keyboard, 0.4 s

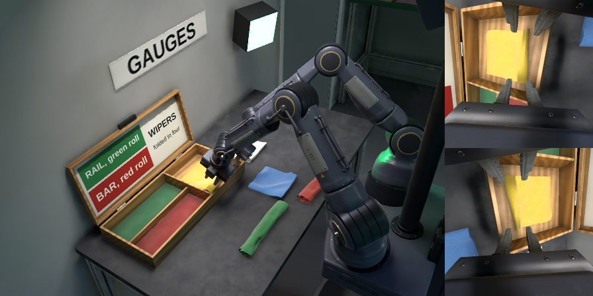R -42 989 1180, -41 90 14, -73 -42 54, 28. L -103 990 1093, -28 90 34, 76 42 -50, 28. Base. Camera 1068, -4 62 79, 100 7 0

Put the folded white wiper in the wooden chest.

R> d6 r21 s4 L> d6 r20 s4
